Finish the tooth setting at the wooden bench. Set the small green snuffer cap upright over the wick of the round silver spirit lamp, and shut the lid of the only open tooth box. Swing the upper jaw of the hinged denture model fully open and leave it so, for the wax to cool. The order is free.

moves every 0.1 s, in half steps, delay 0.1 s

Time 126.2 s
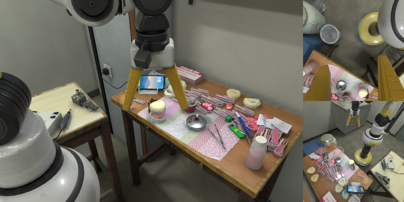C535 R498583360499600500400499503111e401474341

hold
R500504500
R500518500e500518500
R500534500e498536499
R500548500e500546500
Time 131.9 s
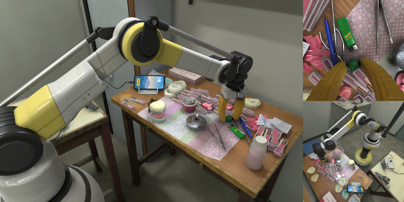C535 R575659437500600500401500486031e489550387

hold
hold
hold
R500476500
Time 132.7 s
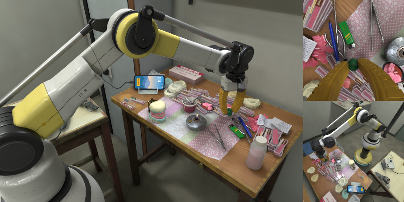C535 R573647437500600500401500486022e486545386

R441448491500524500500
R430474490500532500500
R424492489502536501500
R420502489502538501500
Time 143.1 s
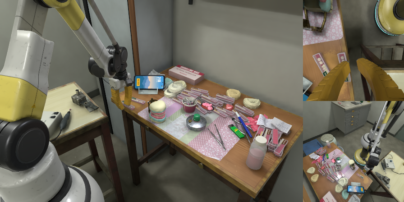C535 R460657465500600500431500427018e436517401

R502522501
R502522501
R500522500
hold
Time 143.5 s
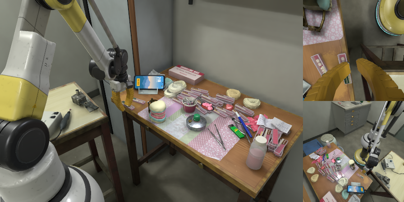C535 R461660465500600501431501427015e437519402

hold
hold
R500488500
R500458500
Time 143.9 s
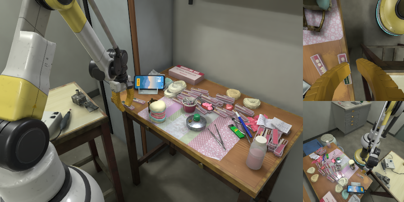C535 R461660465501600501431501427015e437519403

R500426500
R502406496
R515400490502502501500
R530408482504504502521
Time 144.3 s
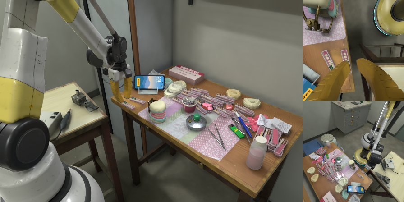C535 R461644465500600500431500427018e434512394

R553432469511512508500
R569460460518520514539
R585480452521524516500
R591490449520524513540
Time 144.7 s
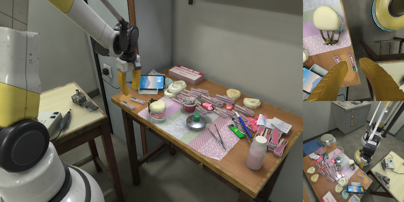C535 R473632458493599509424501435044e435505380

R592496447520524513518
R592496447520524513520
R596496447520524513500
R587496451518522512500
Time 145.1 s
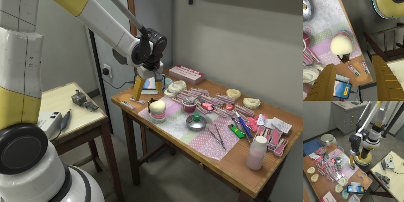C535 R492630447486595526414501449092e442504373

R554498470511514508500
R519500490504506502500
hold
hold
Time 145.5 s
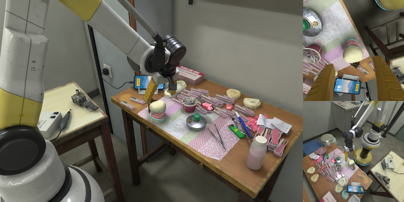C535 R502630442483592534410500457092e448505369

R499512502512500507500
R497524505526500514497
R499528506534500516500
R497528505536500517500
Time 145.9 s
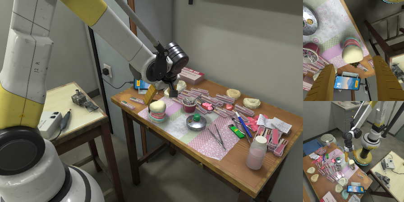C535 R501633443478587545410500457092e451506370

R497528505536500517500
R499528506535500519500
R496528507534498518500
R496528507533498515500
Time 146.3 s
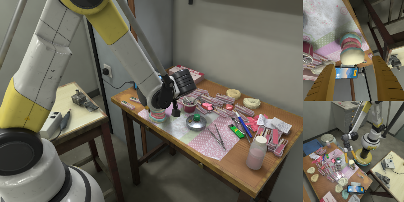C535 R501639444469569565410500457090e465514372

R494528511526500511500
R493528512516500508500
R492528516510498507500
R493528517508498506500
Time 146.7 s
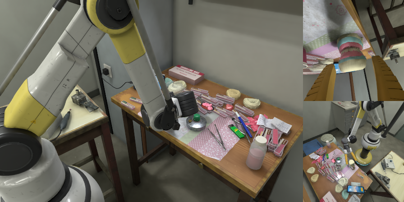C535 R499645447464555576410500457090e477525375

R496518512505500503500
hold
hold
R500500500500500500475
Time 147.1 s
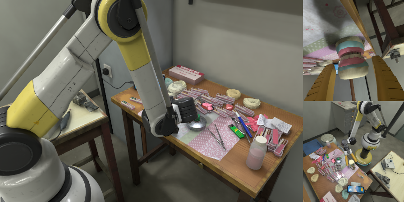C535 R499648448463551577410500457090e481531377

hold
hold
hold
hold
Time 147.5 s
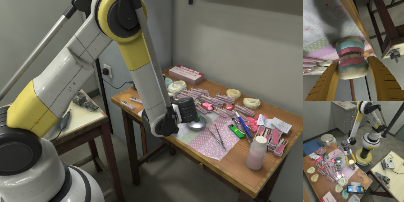C535 R499648448463551577410500457068e481531377

hold
hold
hold
R500492500486500492500
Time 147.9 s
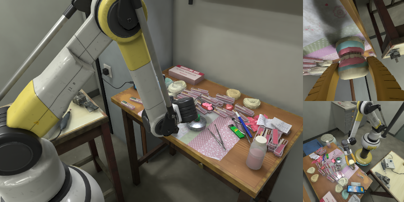C535 R499648448463551577410500457068e481531377

R499484502471500487500
R495478504464500483500
R497480505466500482500
R497480505466500482500
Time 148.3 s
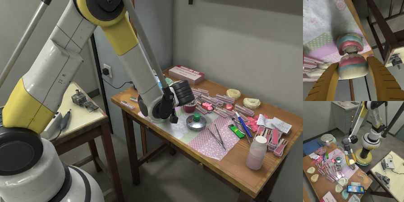C535 R498645449468569565410499457068e472522377

R497480505468500483500
R496480507466500482500
R495482509466502484500
R494482511466502484500
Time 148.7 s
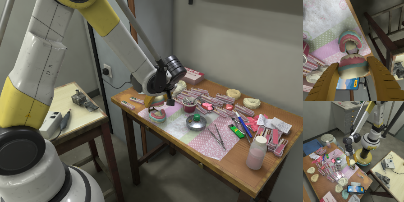C535 R498641450477586546410500456068e459513377

R493484512468500483500
R493486512466500482500
R492486514466500484500
R494486515467500485500
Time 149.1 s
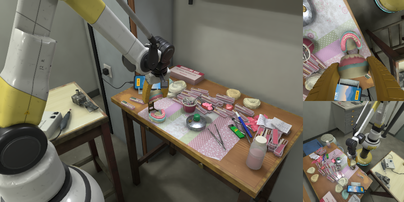C535 R496638453489597523410500457068e449509379

R494488515466500484500
R492490516466500484500
R492490516466500484500
R493492517466500484500
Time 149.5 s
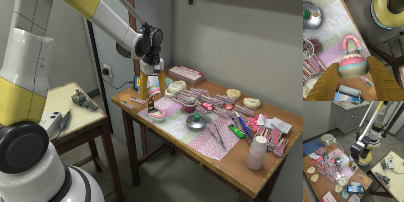C535 R495636456500600499410500457067e445510385

R492494519466500482500
R491496518466500482500
R491496518466500484500
R492498519466500484500
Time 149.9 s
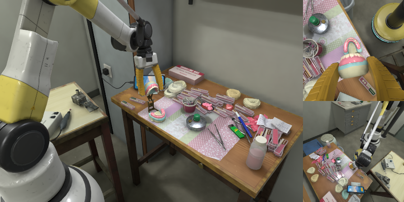C535 R493634459513596474410500457067e443515394

R492500519467500485500
R491500518469500486500
R491502518474500489500
R491506518485500494500
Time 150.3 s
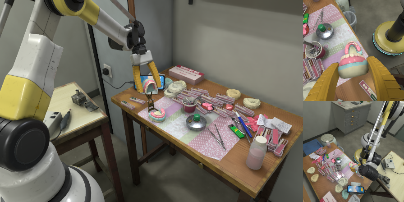C535 R492634463522586453410500457067e442524406

R490508519
R492510519
R492510519
R492512519
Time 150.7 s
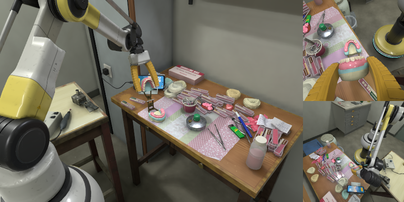C535 R490636467524583449410500457067e441529411

R492512516
R494508511
R498502504500498500500
hold
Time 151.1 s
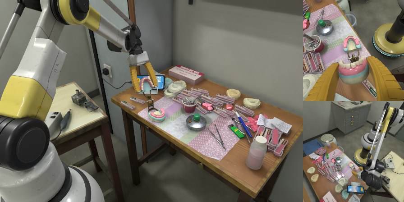C535 R488638470524583449410500457067e441532414

hold
R500500500500500500524
hold
hold
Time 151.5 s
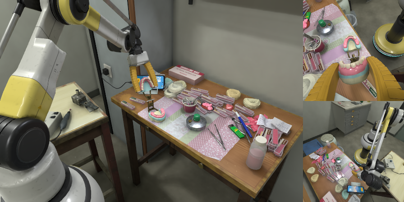C535 R488638470524583450410500456067e440532414

hold
hold
hold
R500496500502500501511
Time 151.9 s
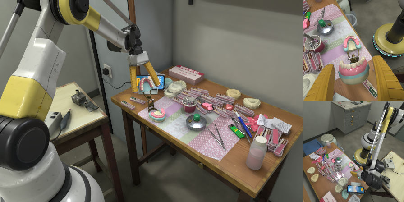C535 R488638470524583450410500456092e440532414

R496472507507500504500
R492446514512500507508
R492430514516500508500
R493426512519500508500
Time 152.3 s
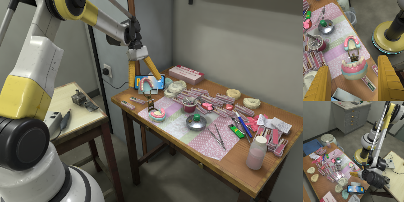C535 R487630471522586455410500456111e440528411

R498420508522500510500
R497414505526500511500
R499412502527500512500
R499418502526500511500
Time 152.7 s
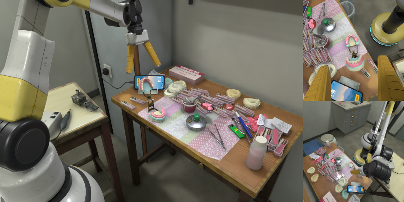C535 R487613473515594469410500457111e438517399

R500448500516500508500
R500482500
hold
hold
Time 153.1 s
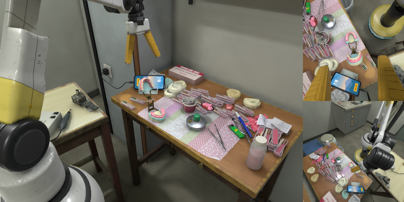C535 R486604474510597478410500457111e436511391

hold
hold
hold
hold
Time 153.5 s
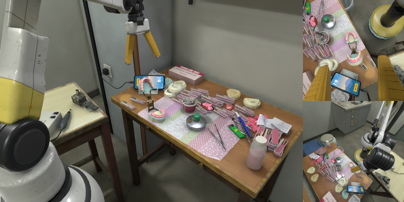C535 R486604473510597478410500457111e436511391

hold
hold
hold
hold
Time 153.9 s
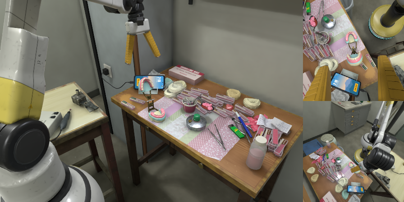C535 R486604473510597478410500457111e436511391

hold
hold
hold
hold
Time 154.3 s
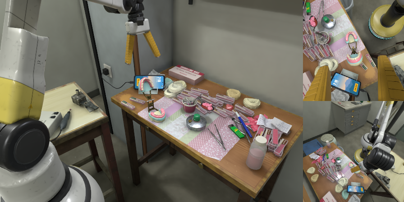C535 R486604473510597478410500457111e436511391

done
